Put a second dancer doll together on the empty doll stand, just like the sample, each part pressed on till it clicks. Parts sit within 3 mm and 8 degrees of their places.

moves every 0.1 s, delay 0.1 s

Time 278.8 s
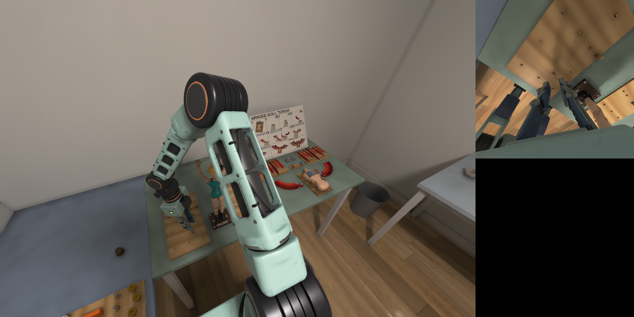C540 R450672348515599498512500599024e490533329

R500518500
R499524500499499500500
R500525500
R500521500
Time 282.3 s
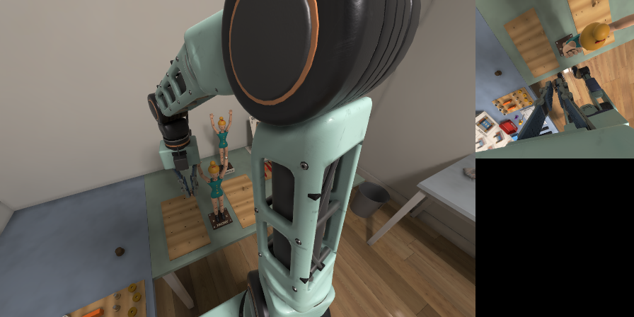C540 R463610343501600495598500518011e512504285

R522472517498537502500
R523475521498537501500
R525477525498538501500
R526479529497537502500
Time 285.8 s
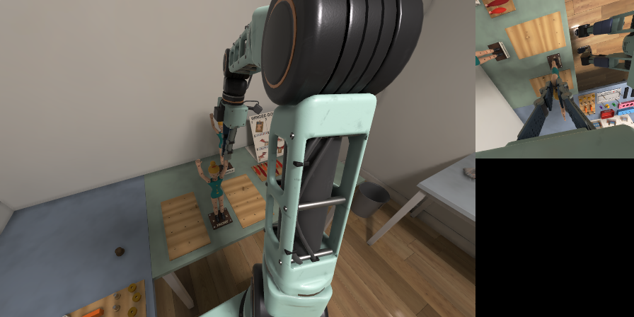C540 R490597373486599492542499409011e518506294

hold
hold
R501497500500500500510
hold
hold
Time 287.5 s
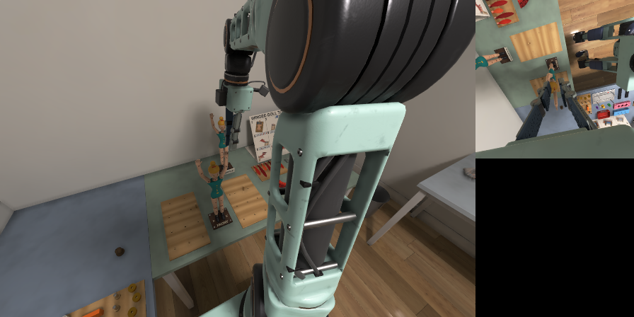C540 R495583369490599494542499409022e518504286

R521478481502500494500
R515483487501500496500
R510490493500500497500
R504496497
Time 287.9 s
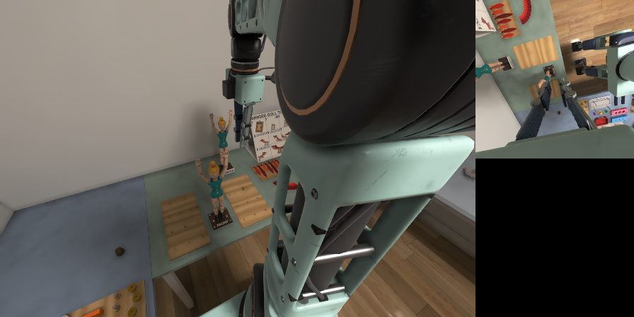C540 R503573361498600498542499409021e518503275

hold
R500500500500500500500
hold
hold
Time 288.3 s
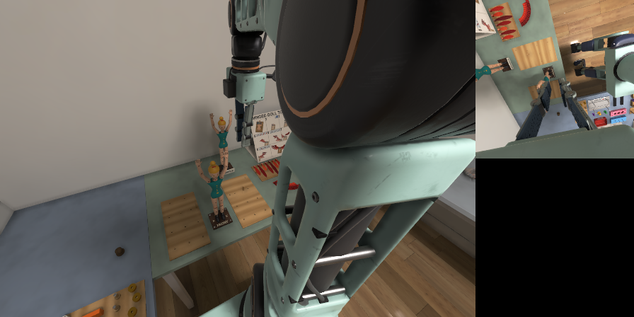C540 R504573360499600498542499409022e518503274

hold
hold
hold
hold
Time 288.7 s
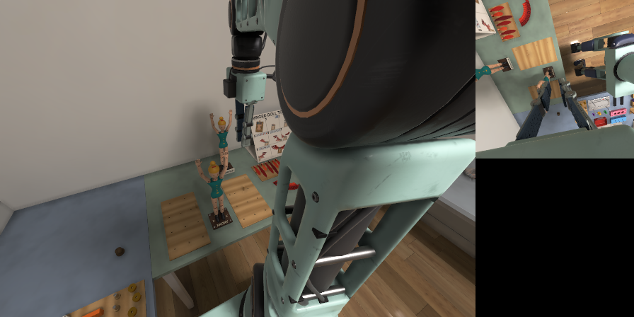C540 R504573360499600498542499409021e518503274

done
